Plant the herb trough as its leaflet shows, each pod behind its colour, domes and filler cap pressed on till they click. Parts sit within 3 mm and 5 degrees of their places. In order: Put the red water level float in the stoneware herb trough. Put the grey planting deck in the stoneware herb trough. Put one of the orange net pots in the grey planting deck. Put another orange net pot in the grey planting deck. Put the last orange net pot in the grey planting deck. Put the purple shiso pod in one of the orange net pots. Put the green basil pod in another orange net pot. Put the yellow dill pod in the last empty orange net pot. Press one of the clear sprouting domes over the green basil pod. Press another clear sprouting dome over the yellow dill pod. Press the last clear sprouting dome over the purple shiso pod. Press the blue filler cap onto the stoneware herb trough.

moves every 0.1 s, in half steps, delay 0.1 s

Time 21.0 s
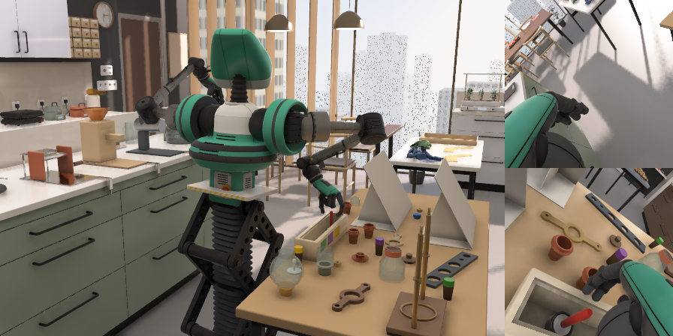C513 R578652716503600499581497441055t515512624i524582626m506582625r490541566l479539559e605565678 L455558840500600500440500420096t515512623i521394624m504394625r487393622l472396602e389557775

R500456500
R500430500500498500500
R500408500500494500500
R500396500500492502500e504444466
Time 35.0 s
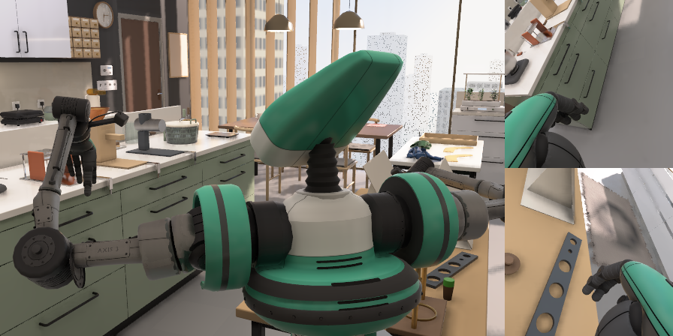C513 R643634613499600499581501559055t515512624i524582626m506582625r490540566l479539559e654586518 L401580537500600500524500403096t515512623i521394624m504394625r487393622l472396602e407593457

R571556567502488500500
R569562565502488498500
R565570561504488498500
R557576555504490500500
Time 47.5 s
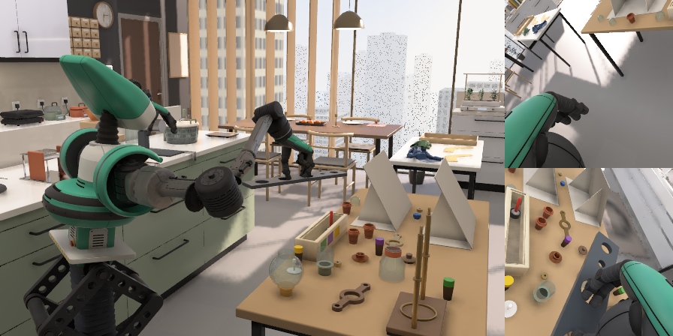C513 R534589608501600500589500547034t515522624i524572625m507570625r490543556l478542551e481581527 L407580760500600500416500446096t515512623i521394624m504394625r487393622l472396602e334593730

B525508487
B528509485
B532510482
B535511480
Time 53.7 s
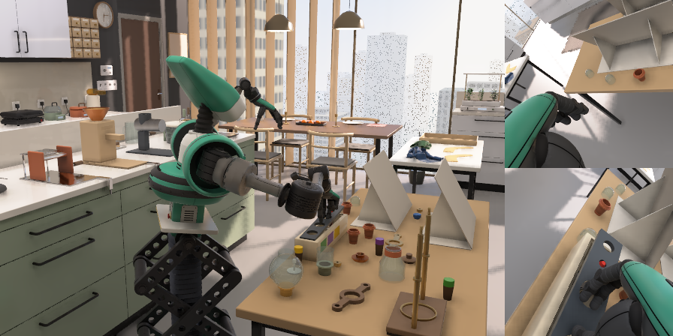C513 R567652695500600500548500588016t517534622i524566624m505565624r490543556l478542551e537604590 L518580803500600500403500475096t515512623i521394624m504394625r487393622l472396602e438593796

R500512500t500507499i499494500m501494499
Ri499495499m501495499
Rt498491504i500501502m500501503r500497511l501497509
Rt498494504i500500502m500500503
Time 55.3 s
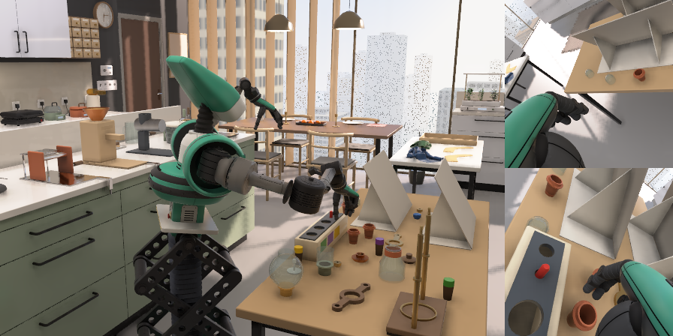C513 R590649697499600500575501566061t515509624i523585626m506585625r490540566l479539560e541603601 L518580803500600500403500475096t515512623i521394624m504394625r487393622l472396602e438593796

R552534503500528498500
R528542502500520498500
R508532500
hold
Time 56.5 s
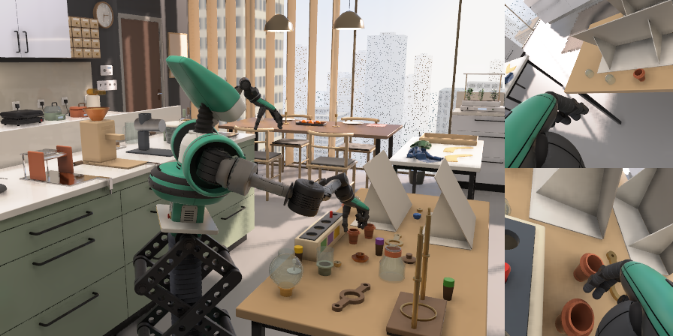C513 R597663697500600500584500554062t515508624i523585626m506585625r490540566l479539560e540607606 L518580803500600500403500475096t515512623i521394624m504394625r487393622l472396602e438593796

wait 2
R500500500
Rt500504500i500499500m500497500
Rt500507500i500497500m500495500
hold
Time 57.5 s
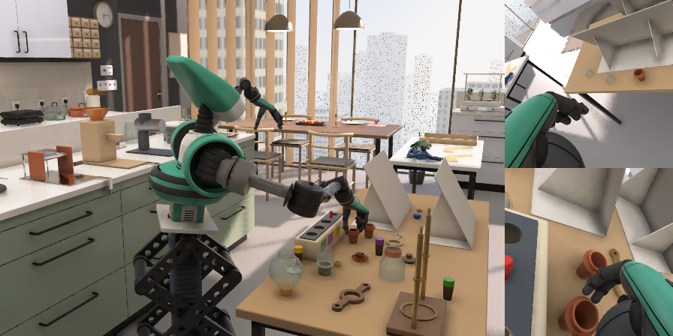C513 R597664696500600500584500554046t515517624i523580626m506577625r490540566l479539560e540608605 L518580803500600500403500475096t515512623i521394624m504394625r487393622l472396602e438593796

Rt500503500i500495500m500495500
Rt500499500i500494500m501500500
Ri500494499
Ri500494500m500501500
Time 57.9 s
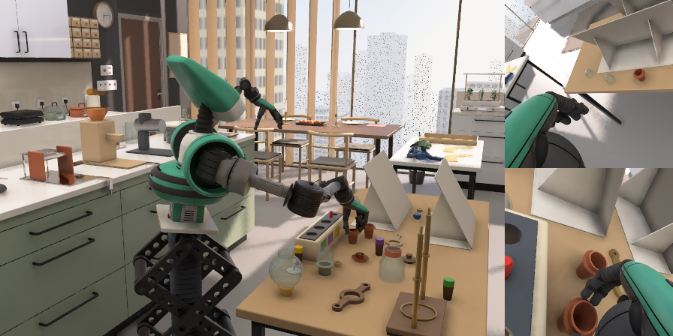C513 R597663696500600500584500554043t515516624i523574626m507575626r490540566l479539560e540608605 L518580803500600500403500475096t515512623i521394624m504394625r487393622l472396602e438593796

R500500500t500507499i500497499m500496499r500500499
Rt500509499i500497499m499494499r500500498l500501498
Rm500495499r500500497l500500498
Rt501506500i500497500r500500497l500500497
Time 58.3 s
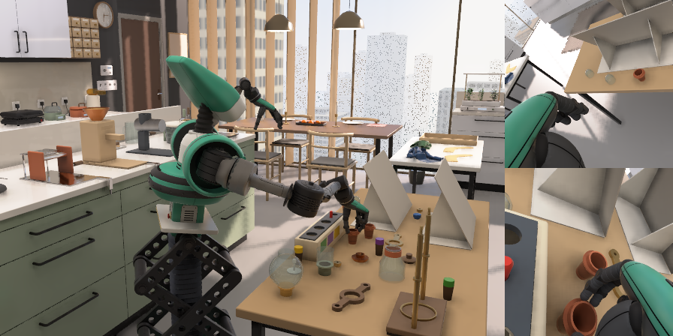C513 R597663697500600500584500554037t515520624i524571625m506572625r490541564l479539558e540608605 L518580803500600500403500475096t515512623i521394624m504394625r487393622l472396602e438593796

Rt501506499m500496499r500500497l500500498
Rt501508499i500497500m500495499l500501498
R500496500t501509499i499496500m500494499r500501498
R500472498500498500500t500510498i499495499m500493498r500501498l501501498
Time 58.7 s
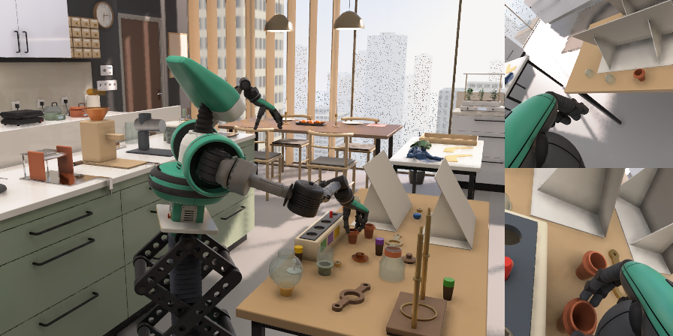C513 R597663697500600500584500554035t515521624i524570625m506572625r490541561l478540556e540608605 L518580803500600500403500475096t515512623i521394624m504394625r487393622l472396602e438593796

R496440498500494500500t500512498i499494499m500492498r500501498
R486412490500488500500t500513498m500491498r500500497l500501498
R470402482500482500500r499501497l500500498
R448412465500480500500m500491497l500500498
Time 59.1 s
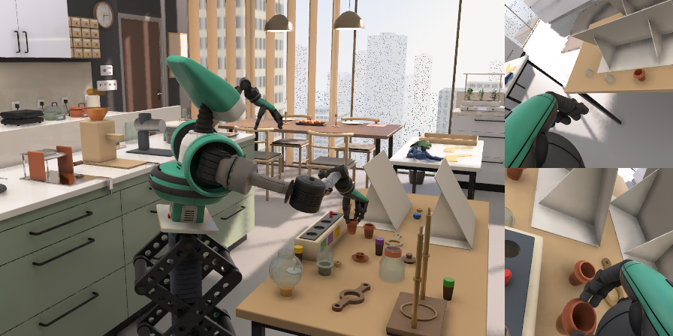C513 R594648695501600500580500560034t514521624i523569625m506572626r490542558l479541553e541601600 L518580803500600500403500476096t515512623i521394624m504394625r487393622l472396602e438593796

R428430453500480502500t502514497i499494498m500490496r500501498l500501498
R413454445500478502500t502516496i499493498m500489496r500501498
R407474441500478502500t502517496
R403488437500478502500
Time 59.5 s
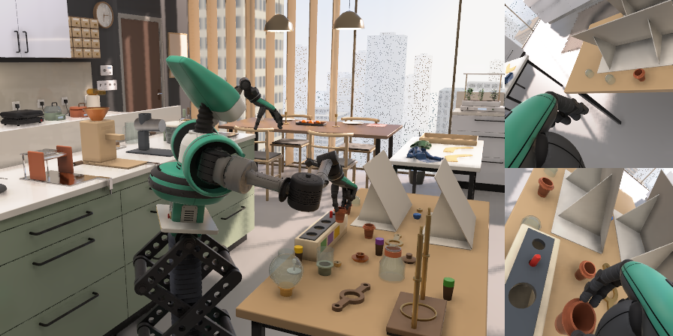C513 R577637684501600500570499571034t515521624i523569625m507571626r490543556l478542551e536597584 L518580803500600500403500476096t515512623i521394624m504394625r487393622l472396602e438593796

R401496437500478502500m499489496
R403500439498478502500
R413504445498480502500
R438520461500486502500
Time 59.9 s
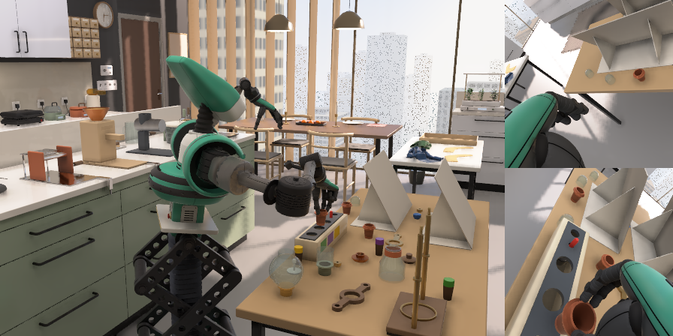C513 R559637671501600500559499581033t515521624i523569625m506571626r490543556l478542551e525596568 L518580803500600500403500476096t515512623i521394624m504394625r487393622l472396602e438593796

R464532478500492504500
R484526490t501514497i500495499m500490497l500500499
R496510496500498502500t501511498i500496499m500492497
R500502500
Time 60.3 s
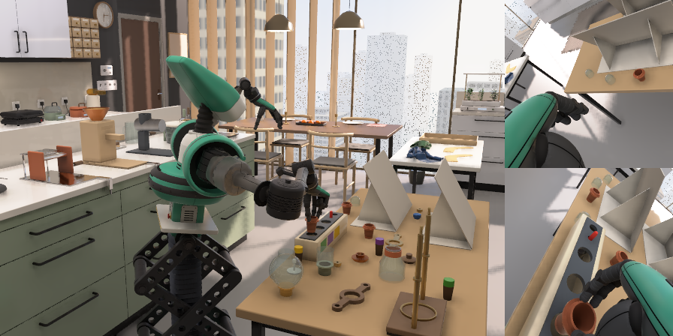C513 R554641668500600500556500583034t515521624i524569625m506571626r490543556l478542551e522596564 L518580803500600500403500475096t515512623i521394624m504394625r487393622l472396602e438593796

hold
R498500500
R498502498500500494500
R498508496500500488500
R500518496
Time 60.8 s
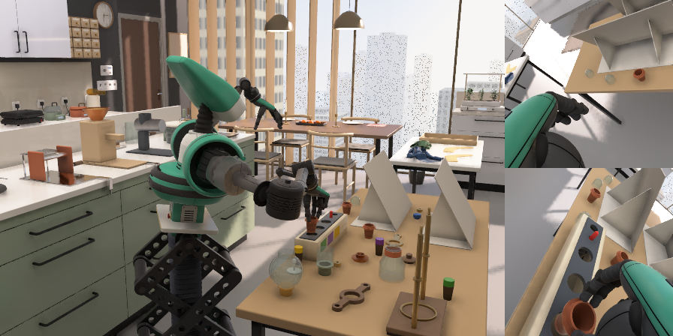C513 R554642668503600500556498583034t515521624i524569625m506571626r490543556l478542550e521597564 L518580803500600500403500475096t515512623i521394624m504394625r487393622l472396602e438593796

R500530498
R500542498
R500548500
R500542500
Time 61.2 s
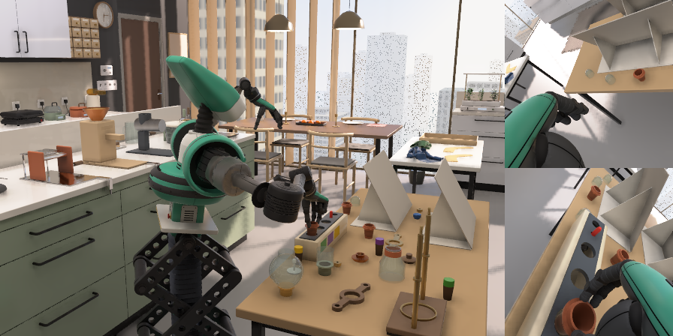C513 R554649668505600500556497583034t515521624i524569625m506571626r490543556l478542550e520599564 L518580803500600500403500475096t515512623i521394624m504394625r487393622l472396602e438593796

R498530500
R498514498
hold
R500502500t500513498m500491497
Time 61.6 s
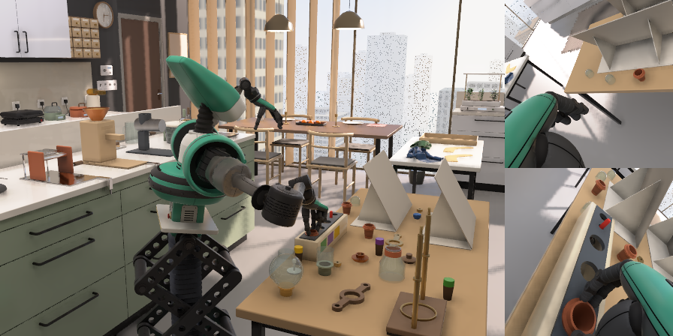C513 R554654668505600500556497583034t515521624i524569625m506571626r490543556l478542550e520600564 L518580803500600500403500475096t515512623i521394624m504394625r487393622l472396602e438593796

Rt500512498
Rt500509499i500497500m500493498
Rt500503499i500499500m500498499
Rt500499500i500501500m500501500
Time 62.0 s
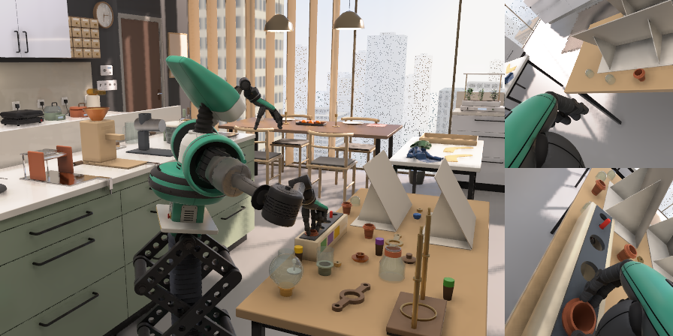C513 R554654668505600500556497583034t515521624i524569625m506571626r490543556l478542550e520600564 L518580803500600500403500475096t515512623i521394624m504394625r487393622l472396602e438593796

Rt500499500i500502500m500502500
Rt500498500i500503500m500503500
Rt500498500i500503500m500503500
Rt501494500i500507500m500506500r500499501l500499501
R500500500t501487500i500513500m500511500r500499502l501497503
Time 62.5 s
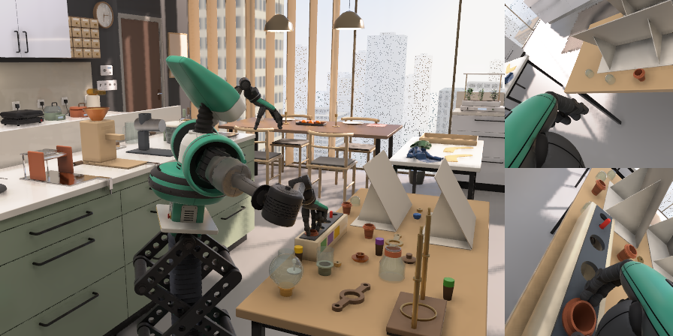C513 R554654668505600500556497583039t514519624i524572625m506574626r490543556l478542550e520601564 L518580803500600500403500476096t515512623i521394624m504394625r487393622l472396602e438593796

Rt501485500i500512500m500510500r500498506l500499504
Rt501486500r500499504l501499503
Rr500497504l501500506
Rt500501500r500498503
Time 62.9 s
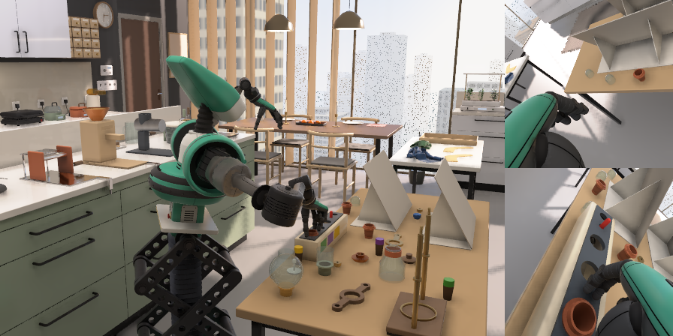C513 R554654668505600500556497583066t516504624i524585625m506585626r490541561l478540554e520601564 L518580803500600500403500475096t515512623i521394624m504394625r487393622l472396602e438593796

Rt499505500r500499503
R500496500t499506500r500500502l500500502
R500492500r500500502
R502476498r500501502
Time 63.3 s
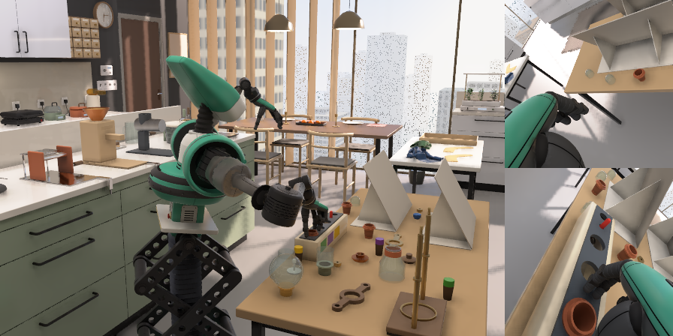C513 R554653668505600500556497583063t515507624i524585625m506585626r490539564l479539559e520600564 L518580803500600500403500475096t515512623i521394624m504394625r487393622l472396602e438593796

R506462494500504500500
R524466474500512502500
R542480454500518504500
R553492443500520506500
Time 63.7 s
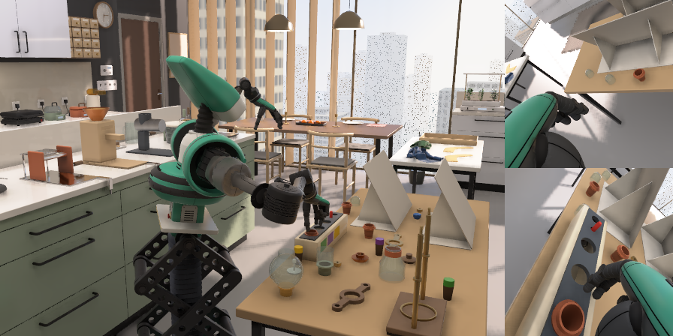C513 R557648664504600500560497580062t515508624i524585625m506585626r490540566l479539560e518597561 L518580803500600500403500475096t515512623i521394624m504394625r487393622l472396602e438593796

R551498443500520506500
R542500454500518504500
R532498466500514502500
R518498482500508502500
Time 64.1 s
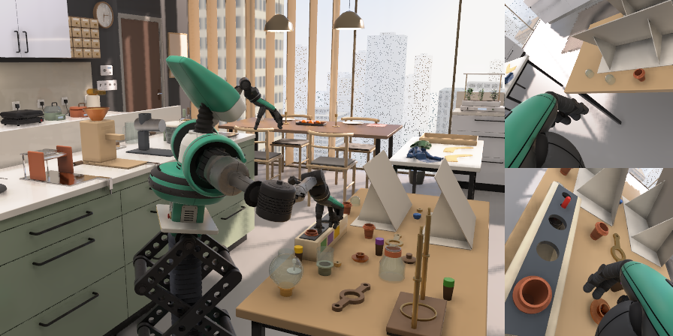C513 R566647654501600500570499571062t515508624i524585625m506585626r490540566l479539560e514595558 L518580803500600500403500475096t515512623i521394624m504394625r487393622l472396602e438593796

hold
hold
R500500500
hold
B504501505
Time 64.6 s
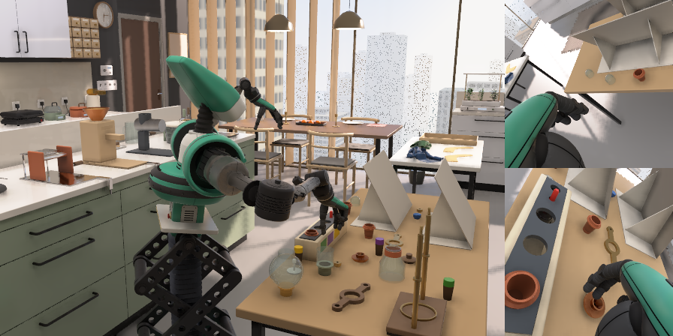C513 R568647652500600500572500570062t515508624i524585625m506585626r490540566l479539560e514595558 L518580803500600500403500476096t515512623i521394624m504394625r487393622l472396602e438593796

B511503514
B519505525
B526508534
B533510541
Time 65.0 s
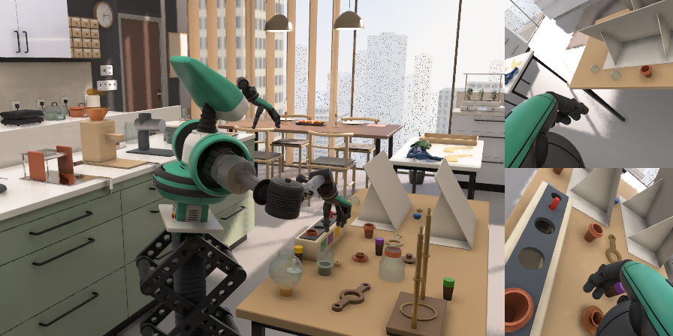C513 R575647664500600500567500574062t515508624i524585625m506585626r490540566l479539560e527595566 L515580810500600501405500469096t515512623i521394624m504394625r487393622l472396602e436593799

B537511546
B539511550
B540512552
B539512551
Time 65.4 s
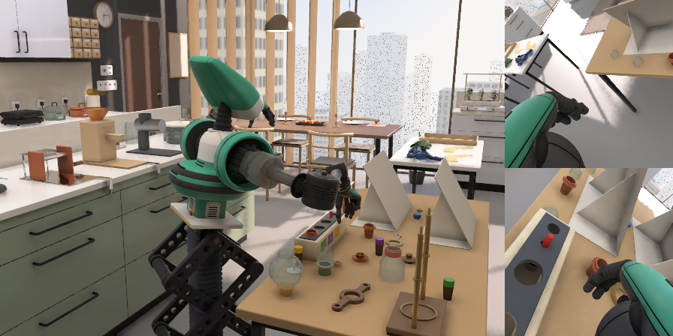C513 R588647691500600500556500583062t515508624i524585625m506585626r490540566l479539560e554595587 L509580828500600500410500456096t515512623i521394624m504394625r487393622l472396602e432593806

B536511547
B532510542
B527508534
B519505525
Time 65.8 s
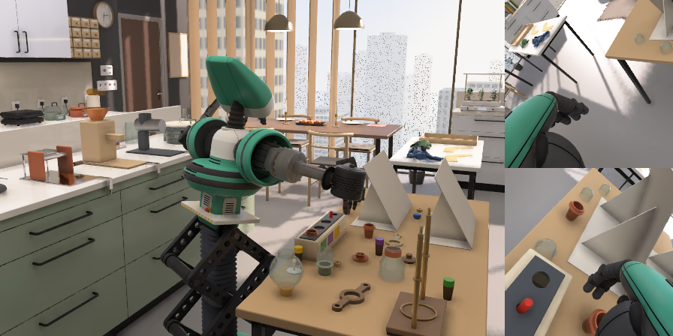C513 R596647716500600500546500589062t515508624i524585625m506585626r490540566l479539560e575595609 L501580843499600500416500446096t515512623i521394624m504394625r487393622l472396602e427593810

B511503514
hold
hold
hold
